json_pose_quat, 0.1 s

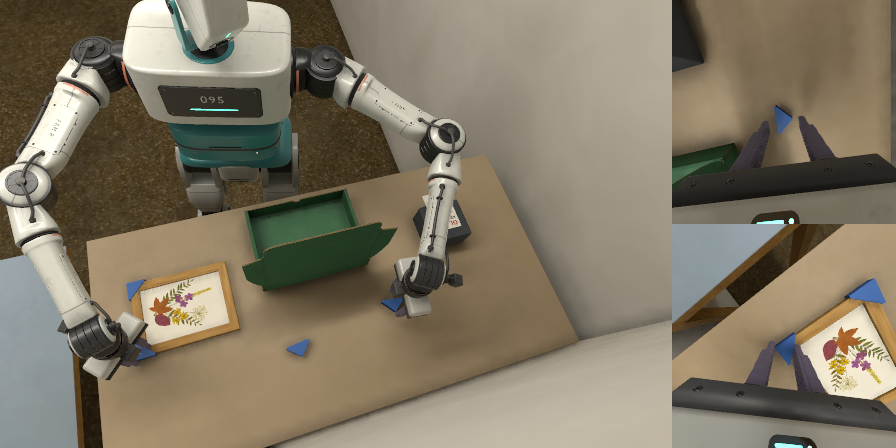R 609 -200 879, 0 0 -100, -87 50 0, 33. L 509 436 906, 0 0 -100, 99 14 0, 54. Base. Camera 746 158 1959, -40 11 -91, 5 99 10
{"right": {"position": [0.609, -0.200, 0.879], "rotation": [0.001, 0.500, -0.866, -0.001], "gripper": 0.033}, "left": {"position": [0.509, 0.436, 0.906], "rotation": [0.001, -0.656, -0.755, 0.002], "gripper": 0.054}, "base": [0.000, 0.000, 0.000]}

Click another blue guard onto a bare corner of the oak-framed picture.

{"right": {"position": [0.609, -0.200, 0.878], "gripper": 0.020}, "left": {"position": [0.509, 0.435, 0.886], "rotation": [0.001, -0.655, -0.755, 0.002]}}
